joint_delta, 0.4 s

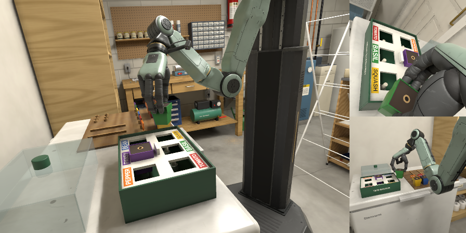R joints 23 15 121 31 -110 -37, 546 -81 149, -1 -1 -100, 85 53 -1, 51, tips 20 19 148, 31 90 150, 8 89 150, -14 50 69. Torso joints 678. Base. Camera 915 393 297, -63 -71 -30, -73 68 -8

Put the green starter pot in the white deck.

R408558398538506417485t501507500i500498500m500497499r500500500 B500500500
